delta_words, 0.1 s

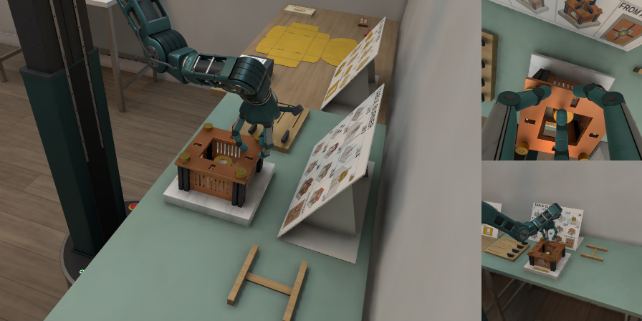R 75 625 851, 0 100 0, -55 0 -84, 41, tips 0 -28 152, 25 15 152, -25 15 153. Base. Camera 768, 3 62 78, 100 -5 0

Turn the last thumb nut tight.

R left 18 up 1 away 16 ccw 1t500499500i500500500m500500500
